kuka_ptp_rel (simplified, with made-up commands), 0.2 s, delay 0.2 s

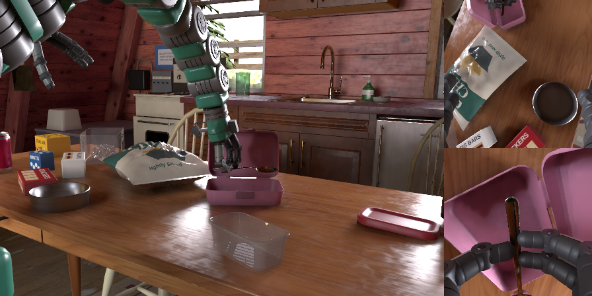R joints -4 18 4 16 -18 16 4, 798 -281 77, 25 -16 -96, 97 7 24, 2, tips 0 -11 129, 12 8 130, -12 7 130. L joints -12 2 12 27 0 13 6, 582 53 327, 37 -44 -82, -93 -12 -35, 126, tips 0 75 145, 12 -74 147, -12 -74 147. Camera -184 -720 321, 89 42 -17, 43 -90 1

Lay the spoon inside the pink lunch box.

R: PTP_REL {A1 0.13, A2 0.21, A3 -0.06, A4 0.10, A5 -0.08, A6 -0.34, A7 0.25}
R: GRIP(0.0)
